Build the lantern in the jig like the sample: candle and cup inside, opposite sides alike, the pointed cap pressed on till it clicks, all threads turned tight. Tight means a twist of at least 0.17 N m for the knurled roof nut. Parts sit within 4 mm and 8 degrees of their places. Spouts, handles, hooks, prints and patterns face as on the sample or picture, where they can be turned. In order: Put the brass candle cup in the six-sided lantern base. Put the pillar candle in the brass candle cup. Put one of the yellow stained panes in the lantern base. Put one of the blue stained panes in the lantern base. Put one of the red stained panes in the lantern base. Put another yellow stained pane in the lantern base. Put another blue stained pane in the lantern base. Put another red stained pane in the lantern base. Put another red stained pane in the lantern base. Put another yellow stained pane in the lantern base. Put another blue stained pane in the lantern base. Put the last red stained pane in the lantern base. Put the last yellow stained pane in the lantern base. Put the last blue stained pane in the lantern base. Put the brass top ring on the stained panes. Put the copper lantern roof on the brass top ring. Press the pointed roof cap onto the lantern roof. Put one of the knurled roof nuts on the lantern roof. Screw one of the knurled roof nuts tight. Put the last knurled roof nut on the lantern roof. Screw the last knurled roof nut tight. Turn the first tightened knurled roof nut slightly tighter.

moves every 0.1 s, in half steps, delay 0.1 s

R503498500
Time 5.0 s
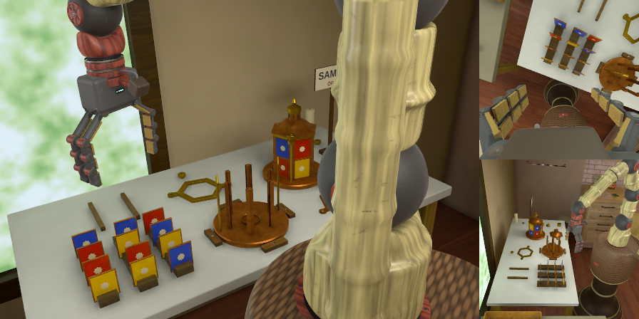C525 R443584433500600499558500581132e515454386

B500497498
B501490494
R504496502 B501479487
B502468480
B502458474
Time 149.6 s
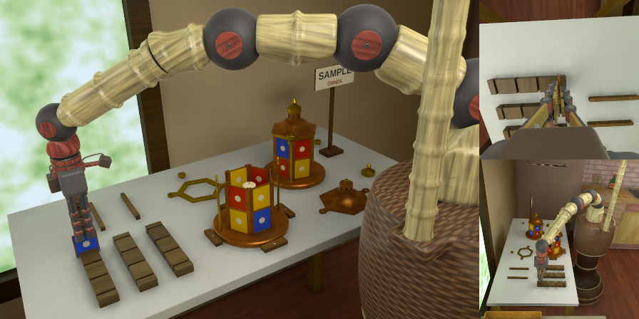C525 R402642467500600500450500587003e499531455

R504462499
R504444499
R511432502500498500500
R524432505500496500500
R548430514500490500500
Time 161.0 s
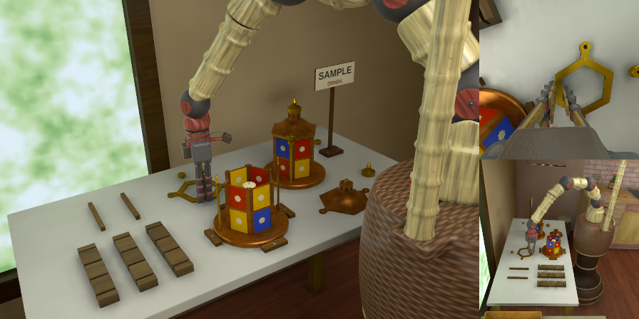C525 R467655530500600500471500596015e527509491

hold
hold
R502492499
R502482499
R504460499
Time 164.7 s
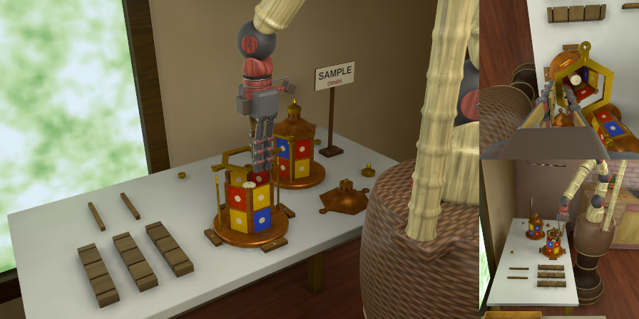C525 R507609483500600500450500587014e572462455

R503514500
R503516500
R503520500
R504524499
R503526498500500500511
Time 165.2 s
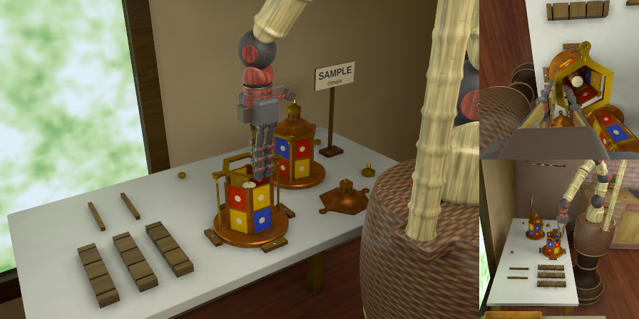C525 R507614483500600500450500587014e569464457

R502520499
R502512499
R503504500
R504500499
hold
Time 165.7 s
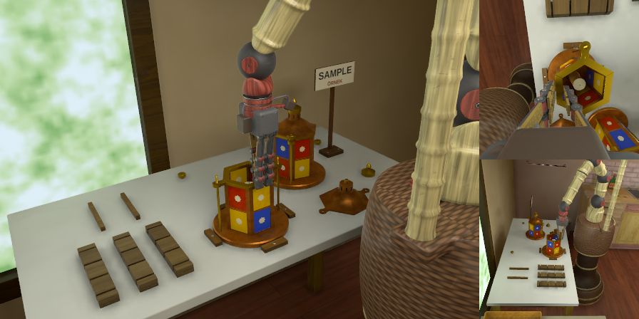C525 R507618483500600500450500587025e566466458

hold
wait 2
R503480500
R507462502500500500527
R523442510
R545436524
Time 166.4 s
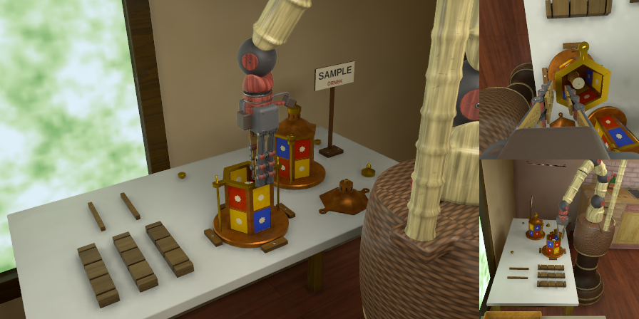C525 R508614483500600500450500587025e571463456

R571448542
R591472555
R603498561
R604512562
R603526561
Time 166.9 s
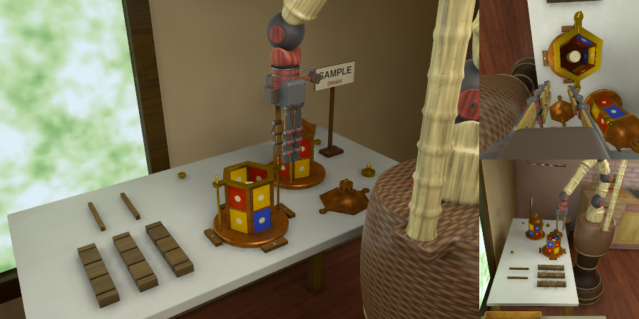C525 R528606495499600499450500587047e585459456

R600532560
R600540557
R599546559
R595554557
R590562553
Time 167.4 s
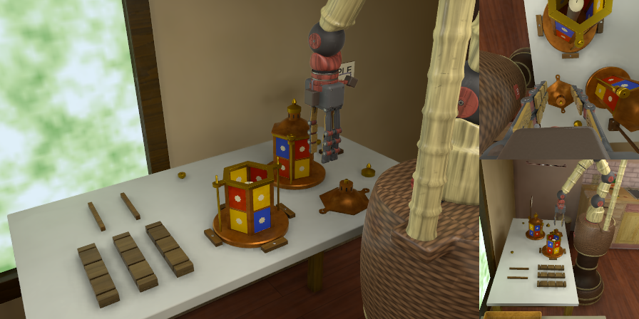C525 R552616511499600499450500587052e588462465

R576566545
R562568533
R540558520
R520546507
R506528501
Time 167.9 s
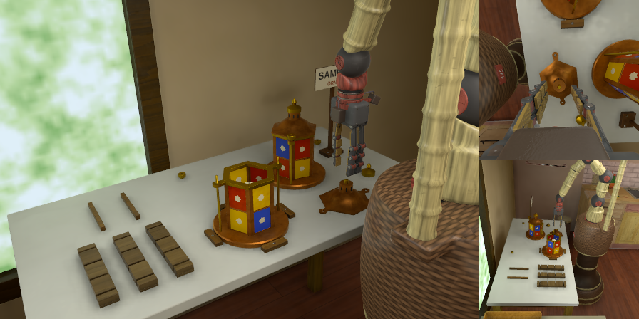C525 R566632520499600499450500587052e587470479

R502514499502498499500
hold
R502500499
hold
hold
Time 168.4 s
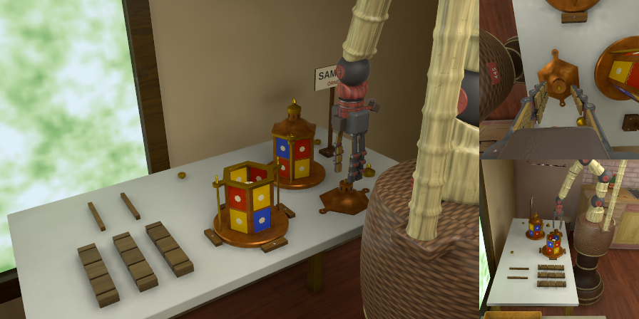C525 R567635520500600500449500586052e586471481

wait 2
R506508501
R507520502
R507534502
R503536500500500500460
R502530499501500502460
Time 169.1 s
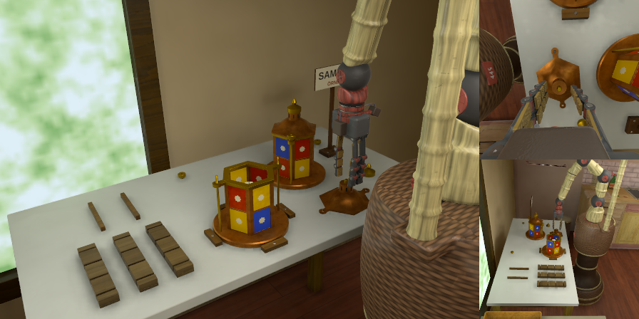C525 R567640521500600500449500586052e584475486

R502520496501500502460
hold
R502500499500500500460
R501498502500500500460
R502498499500500500464
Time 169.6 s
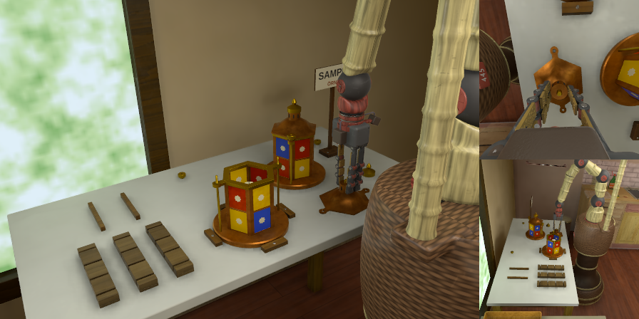C525 R567644521500600500450500586035e583477488

hold
hold
hold
hold
R502492499
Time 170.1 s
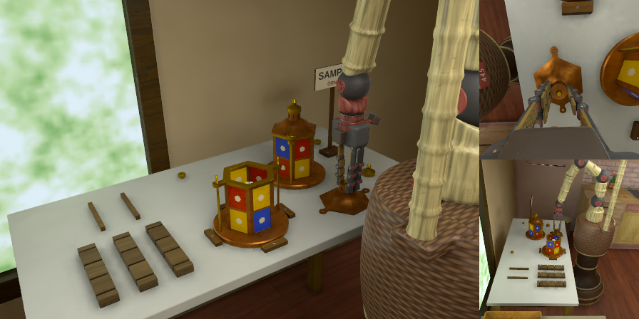C525 R567644521500600500450500586035e583477488

R502484499
R500462500
R499438498
R492408496500502500500
R484392492
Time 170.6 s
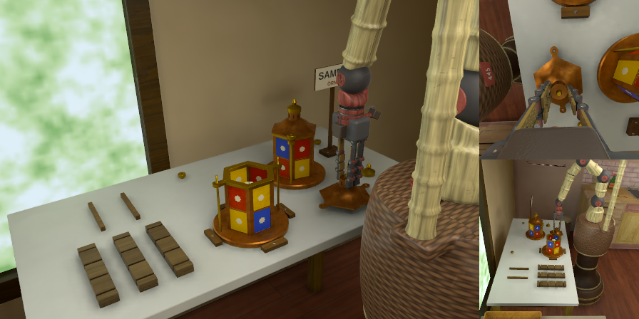C525 R567636520500600500450500586035e586470480

R470388490500502500500
R458394484500502500500
R444402479500504500500
R435406476
R427416472498504501500
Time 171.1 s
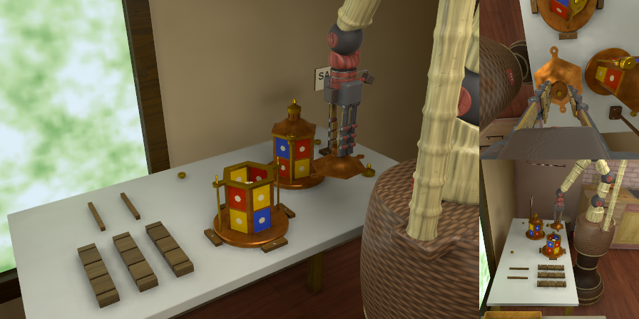C525 R557611516500600500452500588035e592459460

R419424468500506503500
R412434466500506503500
R408440464500504503500
R405450463498504501500
R400458463498504501500
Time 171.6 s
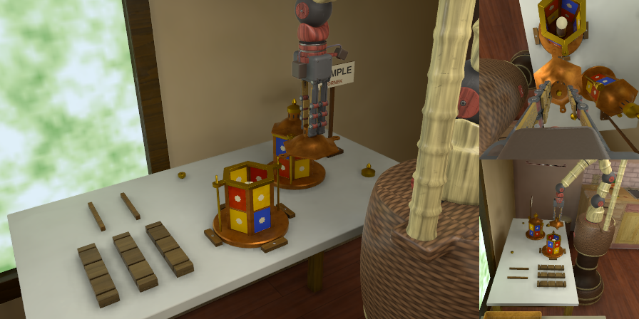C525 R535594508500600500455500589035e591455453

R398468461498504501500
R397476459500504503500
R398490461
R404502462500502503500
R426518471
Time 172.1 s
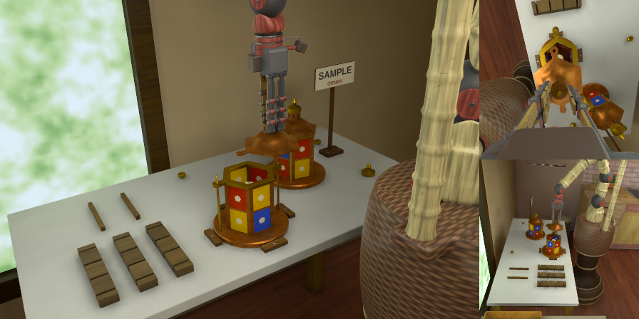C525 R510590498501600501458500591035e579457456

R450528480
R480530490
R495522496
R503510498
R502500499
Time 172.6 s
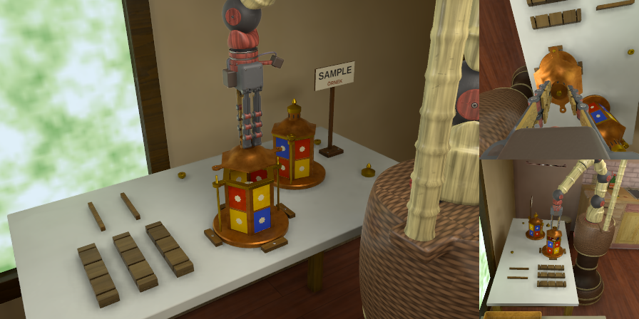C525 R501597495500600500458500591035e572460458

R502496499
hold
hold
hold
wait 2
R503500500
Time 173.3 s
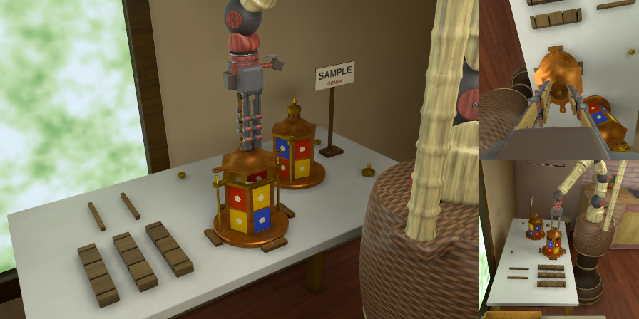C525 R501597495500600500458500591035e572460458

R503508500
R503512500
R502512499
R502516499
R503524498500500500511
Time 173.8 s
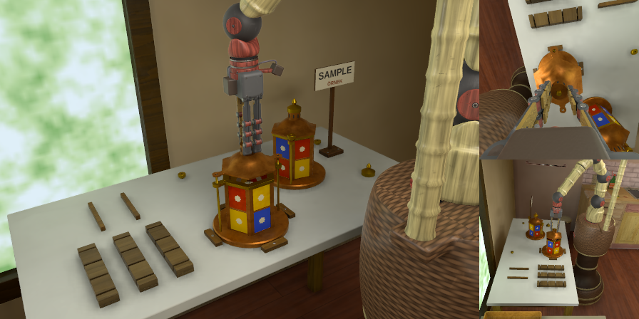C525 R500602495500600500459500591035e570462459

R504522499
R503514500
R503502500
hold
hold
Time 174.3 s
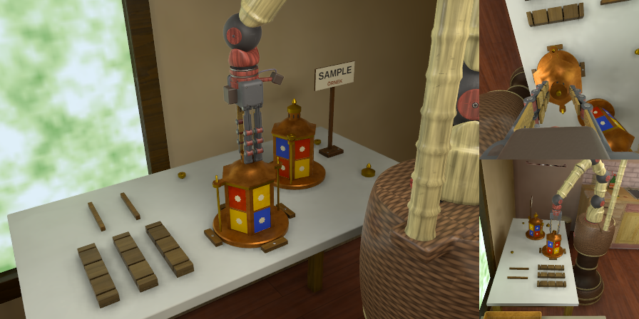C525 R501606495500600500459500591046e567463460

hold
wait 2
R502480499
R504464499500500500512
R508450504
R520450510
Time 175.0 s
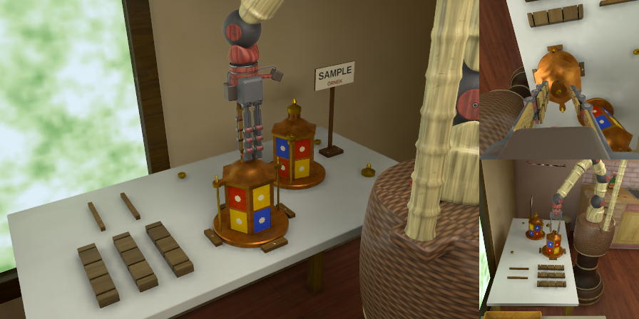C525 R501601495500600500459500591046e571461459

R546454528500498500500
R573464548500494500500
R593480561500492500500
R599490566500490500500
R601498565500488500500
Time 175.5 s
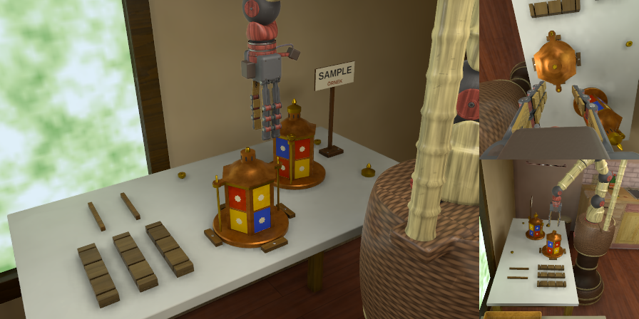C525 R515593505499600500455500589058e583457458

R601502565502486499500
R602508566500484497500
R602512566502482496500
R600516567503478498500
R599520566502476499500
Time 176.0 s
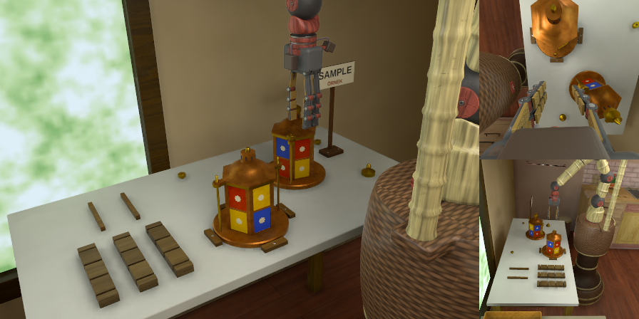C525 R540595522499600499443500582058e590457461

R601526565502476499500
R599530566502476496500
R597536563502476496500
R594540562502476499500
R593548561502476499500
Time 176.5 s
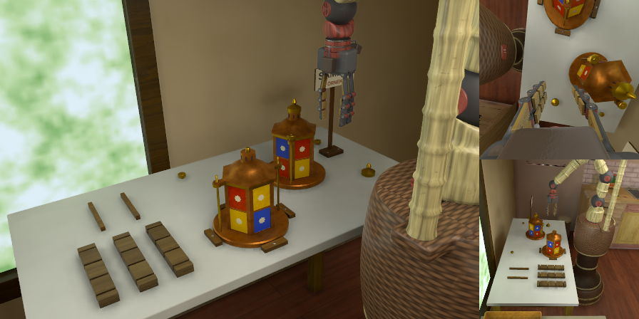C525 R564603539499600499427500568058e593460472

R592554559503478498500
R586564555503482498500
R578572551502484499500
R568584544502486499500
R558592537502488499500
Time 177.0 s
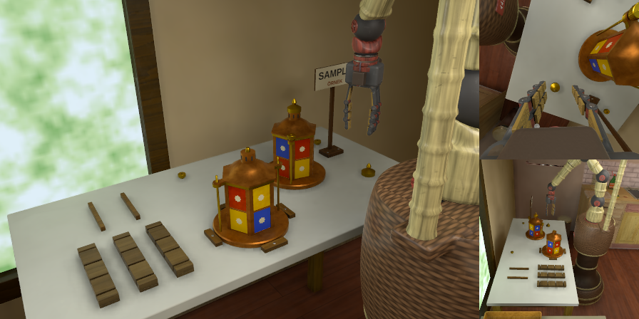C525 R585619554498600499416499555058e597469491

R542594526503492498500
R526588515503494498500
R511570504
R503550500
R500528497
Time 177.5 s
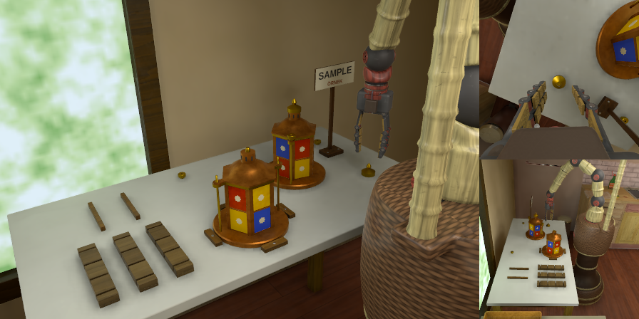C525 R593640559499600499413500550058e598481506

R500514497
hold
hold
hold
hold
hold
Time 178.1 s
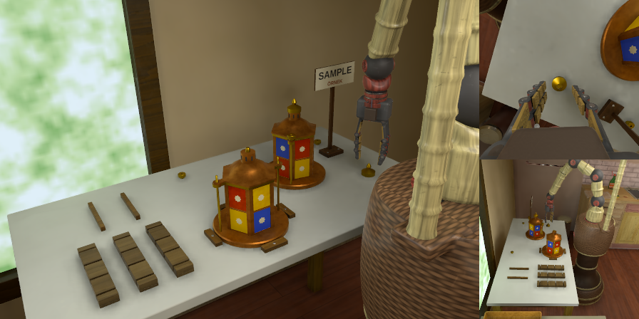C525 R593643559500600500413500550058e598483507

R498498497
R496498495
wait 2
R499496498
hold
R500500500
R503510500
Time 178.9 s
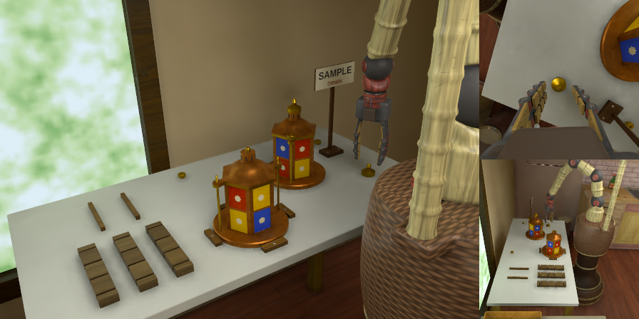C525 R592643559500600500413500550058e598483507

R504520502
R501530502
R500534500
R500536497
R500528497500500500460
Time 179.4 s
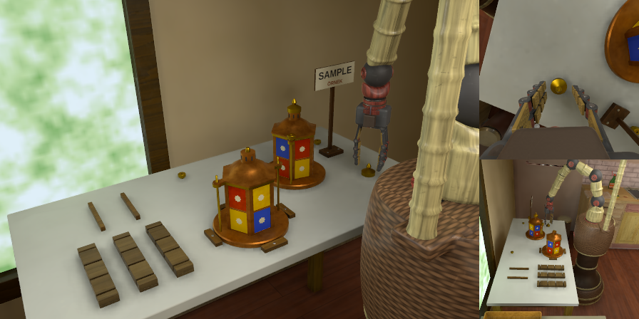C525 R592650559500600500413500550058e598489512

R499520496500500500460
R499508498502500499460
hold
R500498497500500500500
R500498497500500500460
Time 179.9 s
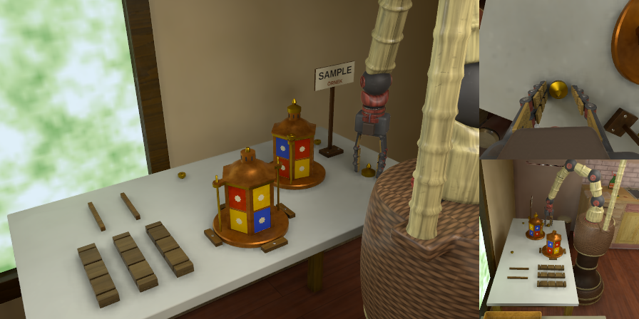C525 R592654559500600500413500550049e597491514

R500498497500500500460
R499496498500500500490
R499496498500500500490
R499496498500500500490
R500494497
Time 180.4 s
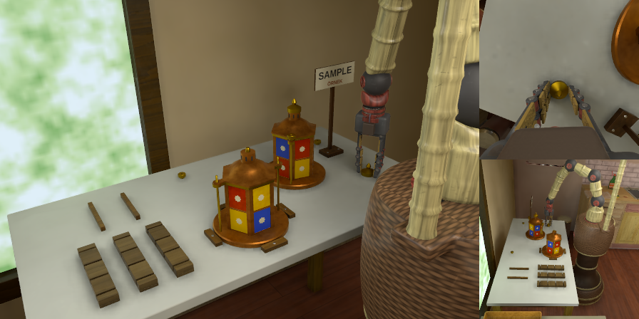C525 R592655560500600500413500550040e597491514

R500488497
R499470496
R496448495
R491420492500498500500
R482400486500496500500
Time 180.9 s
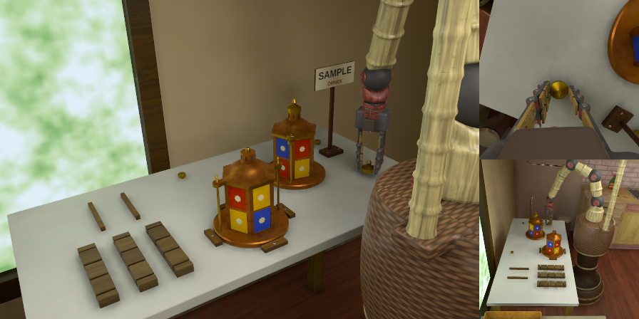C525 R592648559500600500413500550040e598484508

R468392477500494500500
R456394468500494500500
R444400462498492501500
R436408455497488500500
R428418451497486500500
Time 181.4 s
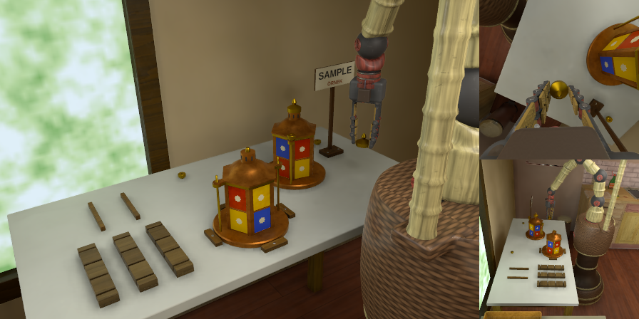C525 R582622552500600501411500545040e594468488

R424424445498486501500
R420430443498484501500
R417436439498482501500
R413442440498480501500
R412448439497480502500
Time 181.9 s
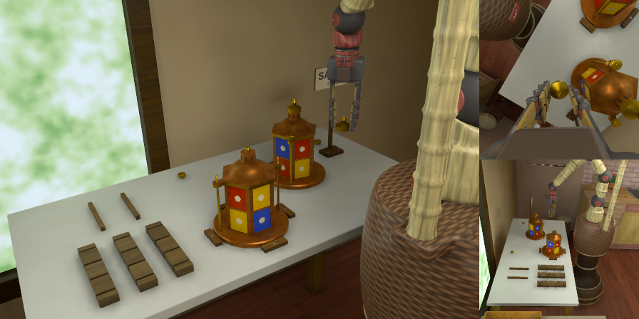C525 R563605538501600501405501532040e591459470

R410452437497480502500
R410456437497480502500
R408460437500480503500
R408466434500480503500
R407468432498482501500
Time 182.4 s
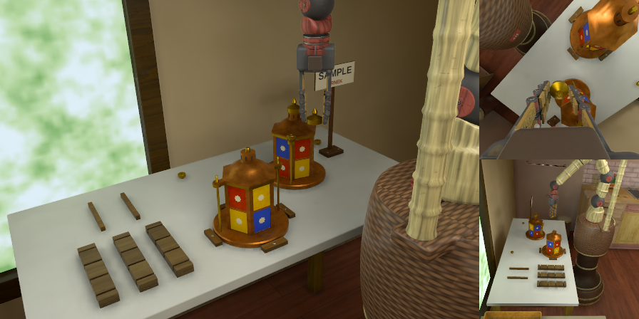C525 R540594522501600501401500515040e589456459

R405472433497484502500
R404476435497488502500
R405482433498488504500
R407488432500490503500
R408496434498492501500
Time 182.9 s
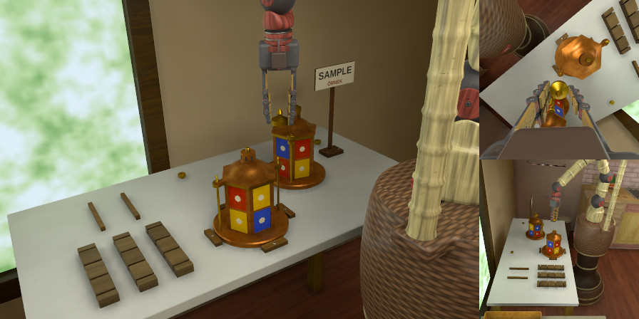C525 R516589505500600501400500503040e583456456

R421506444
R442522459497496502500
R466528475
R489528488
R499520496
